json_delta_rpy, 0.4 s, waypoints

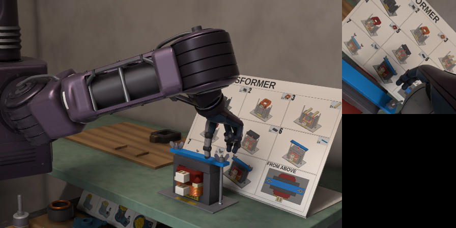R 481 -133 130, 0 0 -100, 97 22 0, 61, tips 18 2 104, 20 75 105, 4 76 105, -8 34 55, -18 33 50. Base. Camera -157 -1007 454, 49 84 -22, 87 -50 1

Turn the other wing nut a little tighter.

{"arm": {"position": {"x": -7.5, "y": -0.1, "z": 40.8}, "grip": 0.75, "thumb": {"thumb_x": -4.7, "thumb_y": 0.7, "thumb_z": 0.5}, "index": {"index_x": -0.1, "index_y": -0.3, "index_z": -0.2}, "middle": {"middle_x": 1.5, "middle_y": -1.0, "middle_z": 0.8}, "ring": {"ring_x": -0.7, "ring_y": 0.9, "ring_z": -1.1}, "little": {"little_x": 0.0, "little_y": 0.1, "little_z": -0.9}}, "base": {"forward": 0.0, "left": -0.1, "turn_left": 0.0}}
